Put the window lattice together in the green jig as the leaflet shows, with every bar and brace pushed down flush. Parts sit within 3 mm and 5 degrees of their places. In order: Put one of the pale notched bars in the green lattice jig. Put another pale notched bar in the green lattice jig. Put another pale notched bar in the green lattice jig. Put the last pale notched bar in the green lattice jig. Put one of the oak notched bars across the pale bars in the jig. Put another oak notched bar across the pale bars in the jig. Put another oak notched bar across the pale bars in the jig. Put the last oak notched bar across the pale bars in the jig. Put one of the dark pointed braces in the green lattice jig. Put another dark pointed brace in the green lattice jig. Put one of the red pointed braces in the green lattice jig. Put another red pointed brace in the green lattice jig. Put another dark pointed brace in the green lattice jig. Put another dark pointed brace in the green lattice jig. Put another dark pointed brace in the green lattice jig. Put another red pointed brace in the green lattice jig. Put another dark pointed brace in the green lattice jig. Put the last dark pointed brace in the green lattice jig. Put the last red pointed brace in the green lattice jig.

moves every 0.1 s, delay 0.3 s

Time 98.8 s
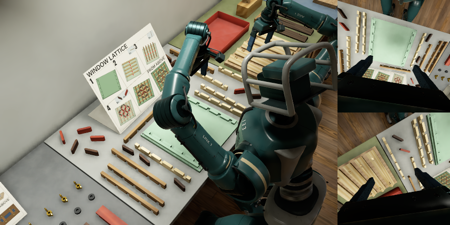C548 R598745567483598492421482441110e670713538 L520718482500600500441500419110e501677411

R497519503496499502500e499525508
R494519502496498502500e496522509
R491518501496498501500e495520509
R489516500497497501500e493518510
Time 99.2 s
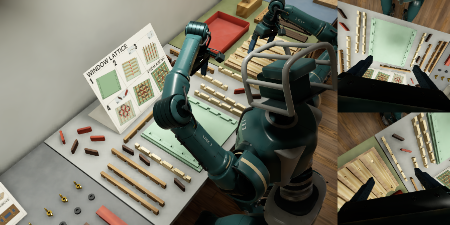C548 R598752569479597487422475443110e671723541 L520718482500600500441500419110e501677411

R487514499498496500500e490517512
R485512499499495500500e489514513
R484510499500494499500e486510512
R484509498501494499500e487506511
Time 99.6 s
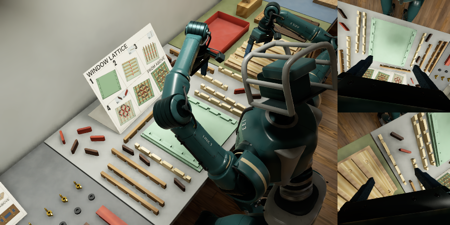C548 R593759569479596481425472440110e668731545 L520718482500600500441500419110e501677411

R484507499502494498500
R485505499503494498500
R486503500503495497500e484501511
R487501500504495497500e486494508 Le499499500
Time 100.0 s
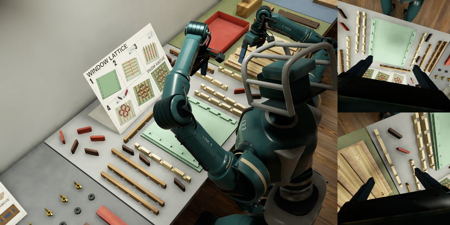C548 R587763568482596481430474434110e662734549 L520718482500600500441500419110e501677411

R488500501504495496500e487492506
R489498502506495496500e487490506
R490496503506495495500e487487505
R493496503505497496500e490488504
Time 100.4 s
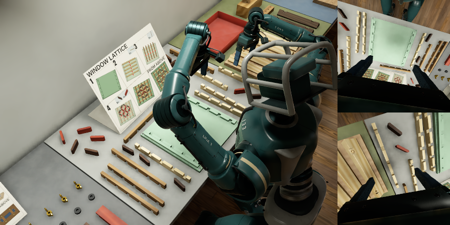C548 R582764568487598484433479428110e656734553 L520718482500600500441500419110e501677411

R496497503505498497500e492492503
R496497503505498497500e494492502
R497496503504498497500e494492502
R498495503504499497500e493491502
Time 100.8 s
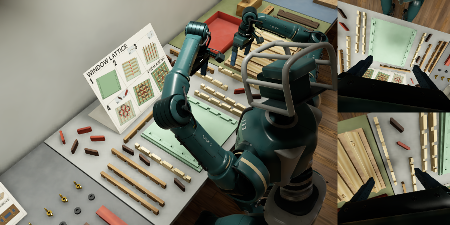C548 R578762569494599492436490424110e652729555 L520718482500600500441500419110e501677411

R499497503504499497500e496493501
R500497503503499498500
R500497503502499498500
R500498502502500499500
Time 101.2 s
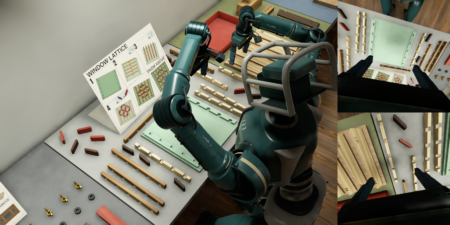C548 R577761571498600497438497422110e649726556 L520718482500600500441500419110e501677411

hold
hold
R503503498500500500460
R507510495500500500460
